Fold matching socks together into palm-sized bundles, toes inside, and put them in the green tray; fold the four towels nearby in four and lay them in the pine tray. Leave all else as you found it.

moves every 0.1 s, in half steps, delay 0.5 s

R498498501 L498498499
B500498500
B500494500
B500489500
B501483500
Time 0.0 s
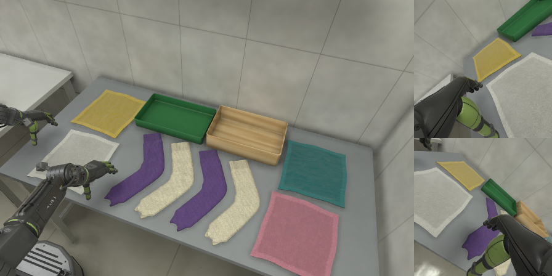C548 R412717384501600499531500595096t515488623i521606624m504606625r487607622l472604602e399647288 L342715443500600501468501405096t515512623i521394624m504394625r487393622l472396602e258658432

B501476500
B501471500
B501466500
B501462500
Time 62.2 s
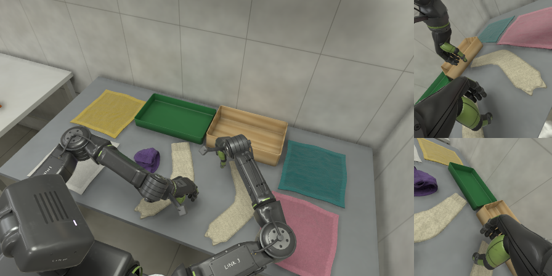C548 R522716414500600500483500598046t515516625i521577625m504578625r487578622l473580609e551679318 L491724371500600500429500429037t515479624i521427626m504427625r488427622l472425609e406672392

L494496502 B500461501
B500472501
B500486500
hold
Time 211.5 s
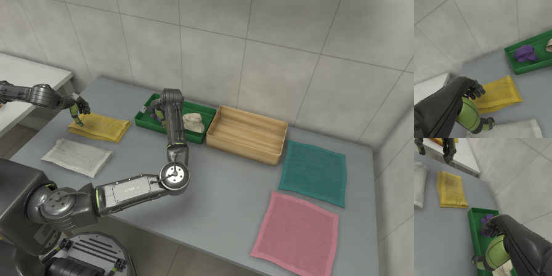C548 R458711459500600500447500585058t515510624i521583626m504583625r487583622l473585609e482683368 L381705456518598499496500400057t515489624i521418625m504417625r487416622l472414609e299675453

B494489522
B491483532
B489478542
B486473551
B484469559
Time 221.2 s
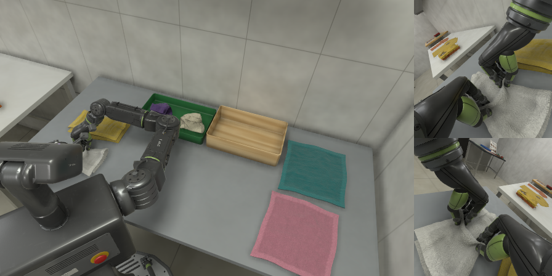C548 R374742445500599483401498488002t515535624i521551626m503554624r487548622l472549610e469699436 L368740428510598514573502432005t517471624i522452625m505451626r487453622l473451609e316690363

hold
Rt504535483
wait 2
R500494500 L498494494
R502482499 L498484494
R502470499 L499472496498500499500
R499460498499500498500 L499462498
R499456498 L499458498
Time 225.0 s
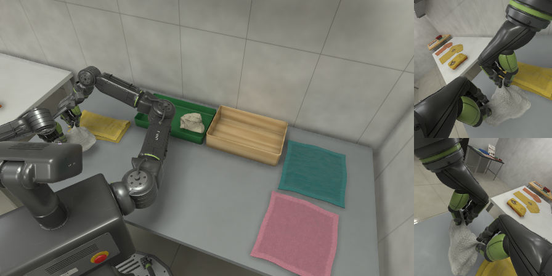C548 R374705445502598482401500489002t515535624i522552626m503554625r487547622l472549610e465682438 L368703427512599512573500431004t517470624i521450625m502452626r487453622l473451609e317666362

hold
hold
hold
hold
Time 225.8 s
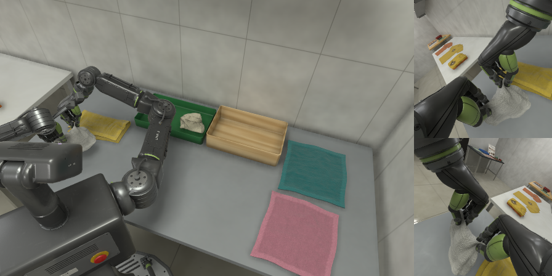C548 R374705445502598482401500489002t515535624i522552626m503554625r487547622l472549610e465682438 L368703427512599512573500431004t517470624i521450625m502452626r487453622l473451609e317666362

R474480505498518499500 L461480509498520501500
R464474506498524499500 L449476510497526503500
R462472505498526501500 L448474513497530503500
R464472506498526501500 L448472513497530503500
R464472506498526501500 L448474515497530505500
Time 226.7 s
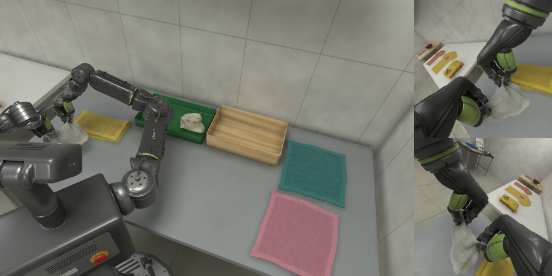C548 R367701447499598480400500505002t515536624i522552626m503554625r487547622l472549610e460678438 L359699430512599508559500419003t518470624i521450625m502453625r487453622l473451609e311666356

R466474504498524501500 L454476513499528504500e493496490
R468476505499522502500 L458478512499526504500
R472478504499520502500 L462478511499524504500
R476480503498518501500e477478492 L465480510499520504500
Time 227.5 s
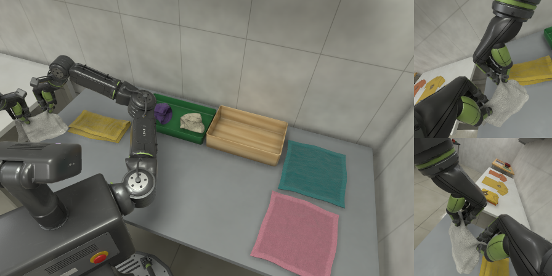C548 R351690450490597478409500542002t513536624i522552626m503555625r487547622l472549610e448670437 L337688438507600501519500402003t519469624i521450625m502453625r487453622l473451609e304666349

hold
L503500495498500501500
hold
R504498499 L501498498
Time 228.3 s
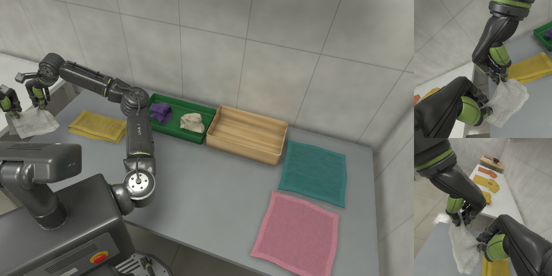C548 R345686451486597478416500554002t513536624i522551626m503555626r487547622l472549610e443666435 L329685441504600501504500400003t520469624i521450626m502454625r487453622l473451609e305666349

B499494490
B497488479
B495482468
L510498499 B494477458
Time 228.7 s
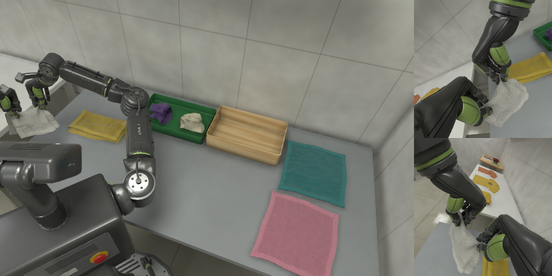C548 R345686451486597478416500554002t513536624i522551626m503555626r487547622l472549610e443666435 L329685441504600500504500400003t520469624i521450626m502454625r487453622l473451609e305666350

B493472449
Rm502490495 B492467441
B491463435
B489461430
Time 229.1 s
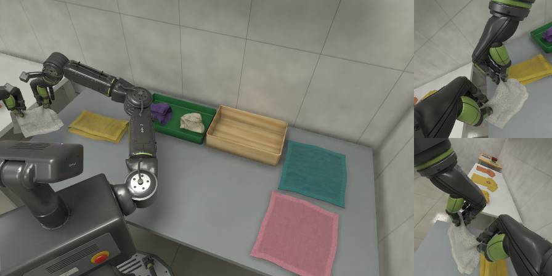C548 R350686453486597479418501557002t513536624i522551626m503555626r487547622l472549610e449666435 L334685444504600500501500400002t520469624i521450626m502454625r487453622l473451609e308666354

B488459425
B488457422
B488456421
B487457421
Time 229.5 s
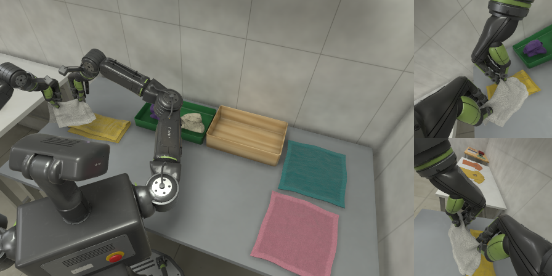C548 R383686465483597481427500569002t512537624i522551626m503555626r487547622l472549610e478666432 L366685458504600499486500401002t520469624i521450626m502454625r487453622l473451609e326666373

B488458423
B489459426
B490462431
B490465436
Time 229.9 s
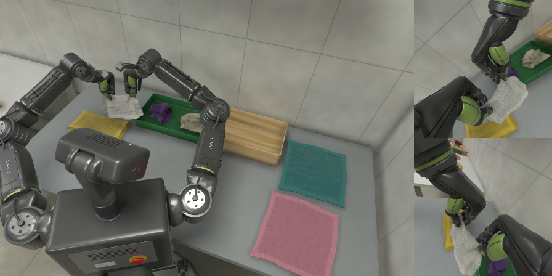C548 R435686474479597485445500583002t512537624i522551626m504556626r487547622l472549610e519666420 L416685471504600498464500407002t521469624i521450626m503454625r487453622l473451609e358666397

B492469443
B493473452
B495478461
B496484471
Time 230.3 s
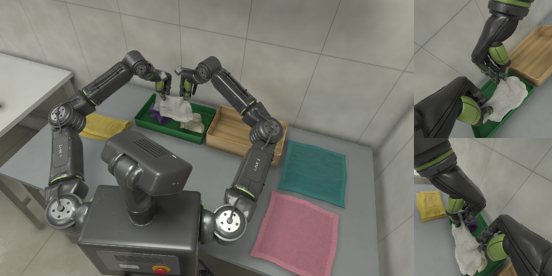C548 R489686470476597491465500594001t511537624i522551626m504556626r487548622l472549610e559666398 L471685471503600498443500418002t522468624i521450626m503454625r487453622l473451609e396666413

B497490481
B499495491
Lt497466485
hold
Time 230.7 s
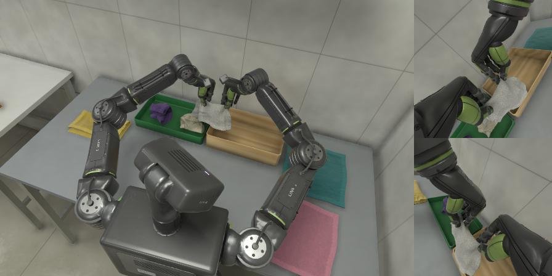C548 R529686458474597495483500598001t510537624i522551626m504556626r487548622l472549610e584666376 L511685463502600497429500429001t522468624i521449626m503454625r487453622l473451609e427666419

hold
hold
hold
R499498496
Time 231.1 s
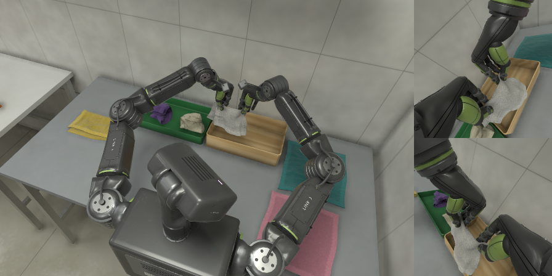C548 R542686452474597497489500599001t510538624i522551626m504556626r487548622l472549610e592666367 L524685458502600497425500434001t522468624i521449626m503455625r487453622l473451609e438666420

R499498498
hold
hold
hold
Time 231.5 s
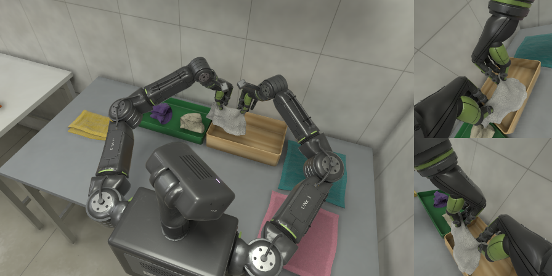C548 R541686453475597497489500599001t510538624i522551626m504556626r487548622l472549610e592666367 L524685459502600497425500434001t523468624i521449626m503455625r487453622l473451609e438666420

hold
hold
hold
hold
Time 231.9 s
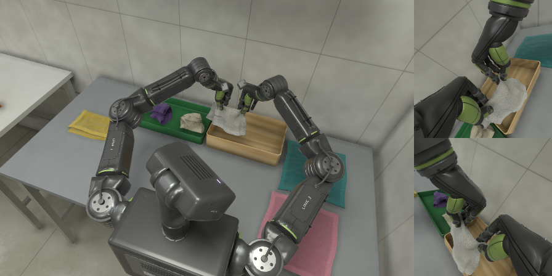C548 R541687453475597497489500599001t510538624i522551626m504556626r487548622l472549610e592666367 L524685459502600497425500434001t523468624i521449626m503455625r487453622l473451609e438666420

hold
R498498478 L496500478498500501500
R496500457498500501500 L494502458
R495502447496500499500 L494502450496500501500
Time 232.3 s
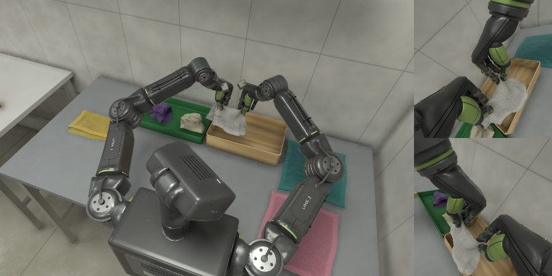C548 R541687453475597497489500599001t510538624i522551626m504556626r487548622l472549610e592666367 L524685459502600497425500434001t523468624i521449626m503455625r487453622l473451609e438666420

R495504447494498500500 L492506450494500502500
R493508452494498500500 L489512455495500504500
R492514457494500502500 L488518458495500504500
R491524461494500502500 L487526462494498502500
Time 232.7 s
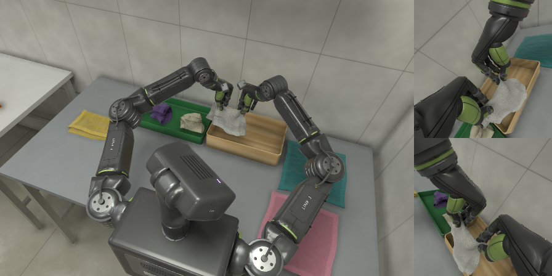C548 R541687452475597497489500599001t510538624i522551626m504556626r487548622l472549610e593666366 L524685457502600496425499434001t523468624i521449626m503455625r487453622l473451609e437666420

R491532467494500502500 L489532468494500502500
R493538475494500502500e512512490 L489538476494500502500
R495542481494500502500 L491542482494500502500
R497544490494500502500 L495546491494500502500
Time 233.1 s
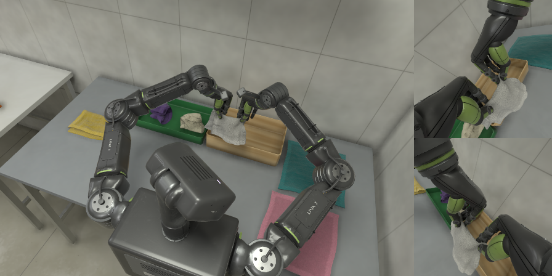C548 R540688441475596493488504599001t510538624i522551626m504556626r487548622l472549610e598667361 L522687447501600494425497434001t523468624i521449626m503455625r487453622l473451609e434667420

R502546499494500502500 L499546502493500504500e501516502
R505544509492500502500 L501546512493500504500
R507542517492500502500 L504542520494500502500
R510536526 L506538527494500502500
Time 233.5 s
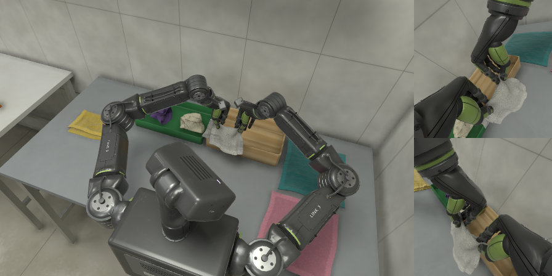C548 R538695434473596490488507599001t510538624i522551626m504556626r487548622l472549610e601669358 L520694440500599490426493434001t523468624i521449626m503455625r487453622l473451609e430671420

R511530532496498501500 L507532533
R515522537 L510524537498500501500
R514518542498500501500 L512520540498500501500
R514518542 L510518543
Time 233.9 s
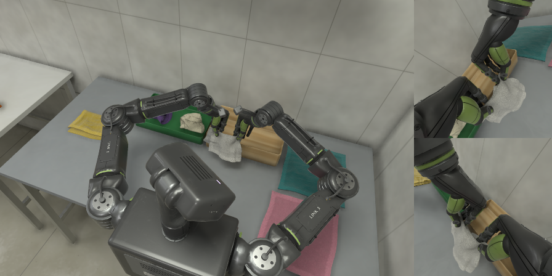C548 R538705434472595485488512599001t510538624i522551626m504556626r487548622l472549610e602674359 L520704440498599485426489434001t523468624i521449626m503455625r487453622l473451609e430675421

R513520540 L510522543
R513520540e477506521 L512524540
R515524537 L509526539501500502500
R514526535 L508530537
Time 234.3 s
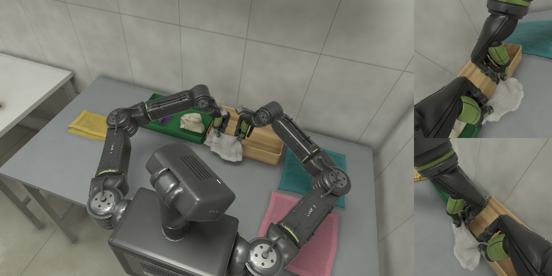C548 R540712441471594482487515598001t510538624i522551626m504556626r487548622l472549610e599678362 L522711447498598482426486434001t522468624i521449626m503455625r487453622l473451609e433679422

R514530534 L508532535
R511532532 L507534533
R511534530 L507536531502500499500
R512536526 L506540527
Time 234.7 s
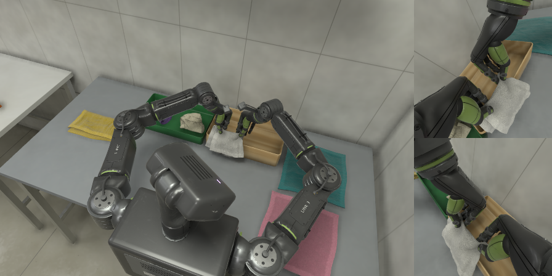C548 R543717450471594481488516598001t510538624i522551626m504556626r487548622l472549610e594680367 L525716456498598481426485434001t522468624i521449626m503455625r487453622l473451609e439682422

R509536524504500499500 L505540526502500499500
R510536526 L505538526504500499500
R512534526504500499500 L505536526
R510530526 L506530527504500501500
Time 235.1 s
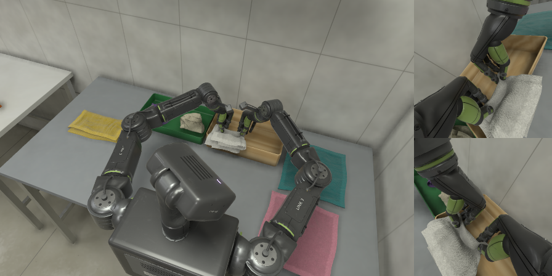C548 R545724458471594481488516598001t510538624i522551626m504556626r487548622l472549610e589684371 L528723463497598481426485435001t522468624i521449626m503455625r487453622l473451609e445685422

R511524524503502497500 L505526526
R510516522 L504520522
R507512517504500499500 L503514518502500499500
R505506509 L499506511
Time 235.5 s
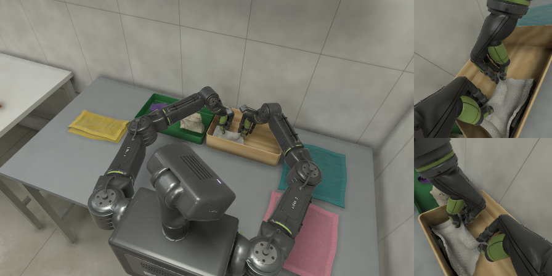C548 R547732464471594482487515598001t510538624i522551626m504556626r487548622l472549610e585688374 L530731469498598482426486434001t522468624i521449626m503455625r487453622l473451609e449689421

hold
L496502501
hold
hold
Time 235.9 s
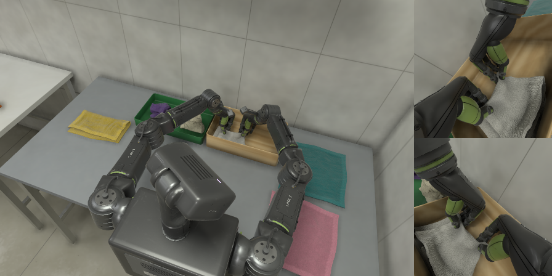C548 R549738469472595484488513598001t510538624i522551626m504556626r487548622l472549610e578690378 L532737475498599483426487434001t522468624i521449626m503455625r487453622l473451609e456691420

R504496501505500496500 L499494502508500498500
R507494502511500495500 L502488506513500496500e485496504
R510494506519500495500 L505492509519500495500e481496505
R513496509523500493500 L507496510523500493500
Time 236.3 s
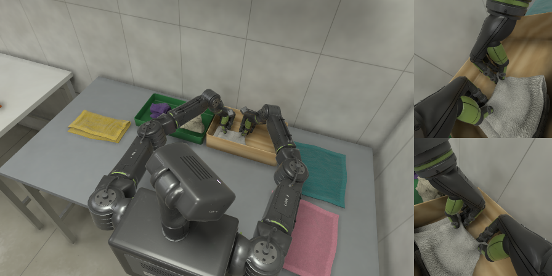C548 R550739471472595485488512598001t511538624i522551626m504556626r487548622l472549610e577691379 L532738476498599484426488434001t523468624i521449626m503455625r487453622l473451609e457691419

R511498509521500492500 L505498511521500494500
R509498508515500494500 L503498512515500496500
R505500505510500497500 L500500508510500497500
Re502496499
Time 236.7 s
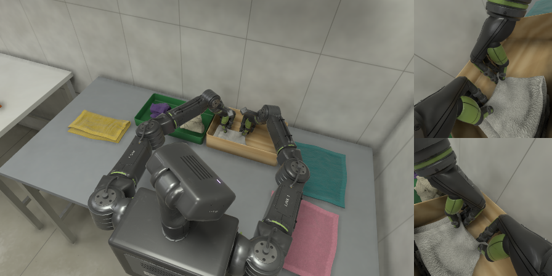C548 R550739471473596488488509599001t511538624i522551626m504556626r487548622l472549610e578691378 L533737477500599488426492434001t523468624i521449626m503455625r487453622l473451609e455691420

hold
hold
R501498498
Rt508531485i497478489 Lt497467485
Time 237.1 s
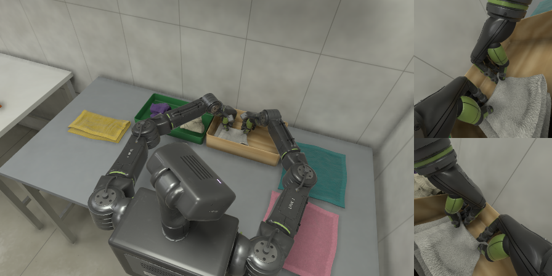C548 R553738474478598502488495599001t511538623i522551626m504556626r487548622l472549610e583693375 L535736480504600502425505433001t523467624i521449626m503454625r487453622l473451609e452691420

Rt507522491i498487494m500494496r500504500l499505500 Lt496475491i498514494m502502497r500495500l499496500
Rt505504498i499504500m500503498r500512500l498514501 Lt494492498i500496500m501490500r500490500l498486501
Rt505491501i499512500m500509499r500515500l500518500 Lt493504500i500488500m500481501r499482500l499485500
Rt505488501i499515500m500509499r501511499l501515500 Lt492507500i501487500m501485500r500485501l500484500
Rt503486502i499515499m500508500r500508499l502507499 Lt492509500i500486499m501486499r500489500l501492499
Rt501490501i500507499m500503500r500505500l501503499 Lt495507500i500493498m501494499l501495499
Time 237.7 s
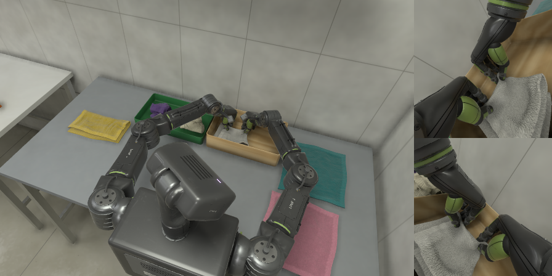C548 R553738475478598504488494599001t511538623i522551626m504556626r487548622l472549610e584692375 L535736481505600504425506434001t523467624i521449626m503454625r487453622l473451609e451692420

Rt501493500i500500499r500504500 Lt497505500i500499499m500498500
Rm500499500 Ll500499500
Rt499501500l500501500 L499496496t500499500i500499500m500499500r500503500l500502500
R498496499t499504500 Lt502490499i500501500m500500499
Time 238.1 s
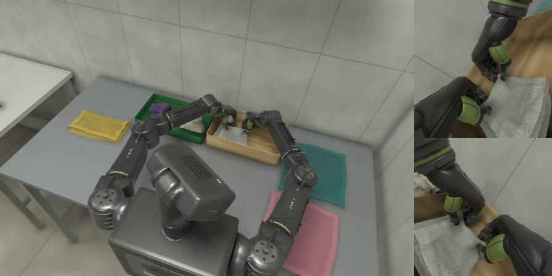C548 R553739475478598504488494599015t515533624i521562626m504564625r487562622l472565610e584692374 L535736481505600504426506433016t517469624i521438626m503438626r487437622l472436610e451692420

L499496498t503484497i500504499m500502499
R499494498t500507499i500497500m500498500r500494500l500495500 Lt503479494i499508498m500504499
Rt501514497i500493499m500495499l500494500 L499496498t502486495m500504499l500501500
R499494498t501517495i500490497m500494498r500494500 L499494498t501496499i500503500m500502500r500501500l500502500
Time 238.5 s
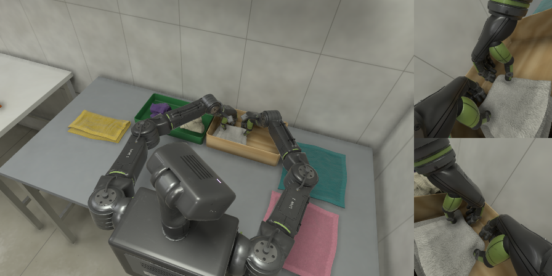C548 R553739475478598504488493599029t516523624i521567625m504567625r488567622l472568609e584692374 L535736481505600504426506434027t513475624i521432625m504433625r487433622l472431609e451692420

R499494498t501510497i500494498m500495499r500496500l500496500 L500492500t500503501i500500501r500502500
R499492498t500501500i500498500m500498500r500497500l500497500 L500492500t500505503i500499501m500500501l500502500
R500490500t499495502i500501501m500500501 L498490499t500505502r500502500l500502500
R498486501t499495502r500498500l500498500 L498488499t500504502
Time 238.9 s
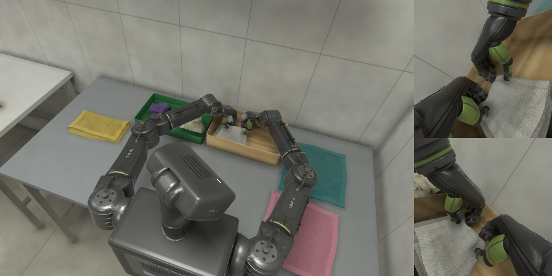C548 R553738475478598504488494599024t515527624i521566625m504566625r488566622l472568609e584692375 L535736481505600504426506434011t515461622i521436624m504434624r487436622l472433609e451692420

R498480499t499495502r500498500l500498500 L498482499t500503501r500502500l500502500
R499476496m500499500r500498500l500498500 L499476498t500503501i500499500
R499470496t500493501i500506501m500505500r500509500l500507500 L499468496
R498464494r500509500l500508500 L498462494t500508501i500498500m500498500r500494500l500494500
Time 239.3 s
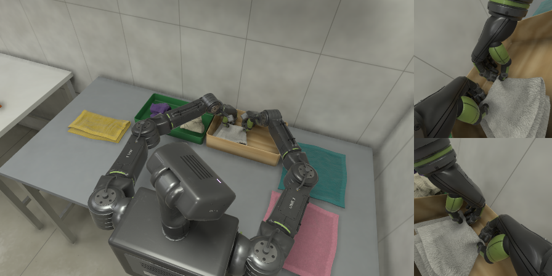C548 R553737475478598504488494599006t516539621i521560624m504560624r488559622l472561609e584691375 L535735481505600504426506434009t516460621i521436625m504436624r487437622l472435609e452691420

R499452490r500509500l500508500 L494454493
R500446485l500505500 L491446490
R500442479 L487442485
R499442473 L484440482
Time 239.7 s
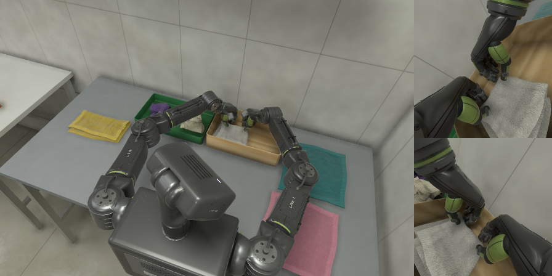C548 R553734475478598504488493599012t515533624i521560624m504561625r488557622l472559609e584690375 L535732481505600504426506434014t515464623i521436625m504436625r487439622l472437609e451690421

R501446473 L484446480e477470500
R499452473 L486452479
R497462476 L486462481
R496474480 L491474482
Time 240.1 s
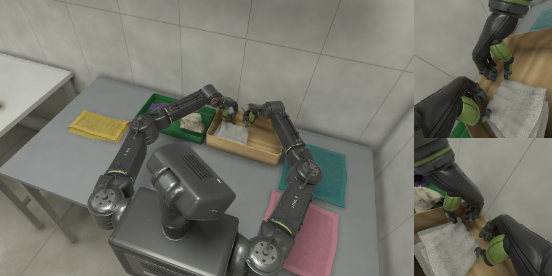C548 R553725474478598504488493599023t515528624i521566625m504566625r488567622l472568609e586685374 L534723480505600504425506434023t515471624i521434625m504434625r487434622l472432609e450685421

R497486488 L495484489
hold
hold
hold
